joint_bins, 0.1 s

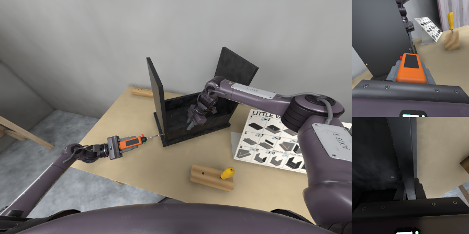R joints 84 30 -97 76 -67 20 29, 524 -69 876, -14 40 -91, -95 -32 0, 18. L joints -6 49 -9 83 -60 51 162, 426 224 869, 32 -95 0, -86 -29 -42, 42. Torso joints 725. Base. Head 0 50. Camera 128 5 1432, 64 0 -77, 0 -100 0

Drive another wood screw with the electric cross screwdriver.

128 128 128 128 128 128 128 0 128 128 128 128 128 128 128 74 128 128 128 128 128 128
